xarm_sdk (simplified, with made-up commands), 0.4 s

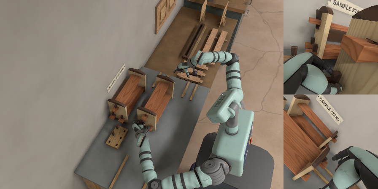R 476 -307 1092, 0 0 -100, 100 0 0, 60, tips 12 -10 103, 13 89 104, 5 36 62. L 620 23 888, -3 -87 -50, -100 2 2, 13, tips 13 -21 105, 13 -58 105, 6 -35 61. Base. Camera 204 806 2363, 27 -54 -80, -91 -42 -3
right.set_servo_cartesian([475.7, -307.0, 1091.9, -179.9, 0.1, 90.0])
right.set_gripper_position(635)
right.move_thumb(12.4, -10.1, 103.3)
right.move_index(12.6, 88.9, 103.8)
right.move_middle(5.1, 36.5, 62.4)
left.set_servo_cartesian([619.8, 23.0, 888.4, 177.3, -59.9, -88.6])
left.set_gripper_position(138)
left.move_thumb(13.0, -20.7, 104.7)
left.move_index(12.8, -57.8, 105.2)
left.move_middle(5.6, -35.0, 60.5)
base.move(0.0, 0.0, 0.0)

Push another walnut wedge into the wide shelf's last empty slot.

right.set_servo_cartesian([475.7, -307.1, 1091.8, -179.9, 0.2, 90.0])
right.set_gripper_position(633)
right.move_thumb(12.6, -9.5, 103.6)
right.move_index(12.5, 89.1, 104.2)
right.move_middle(5.1, 36.5, 62.5)
left.set_servo_cartesian([621.1, 40.5, 906.4, 176.9, -58.1, -86.8])
left.move_thumb(13.2, -20.8, 104.7)
left.move_index(12.3, -58.1, 105.2)
left.move_middle(5.6, -36.1, 61.3)
base.move(0.0, -0.1, 0.0)
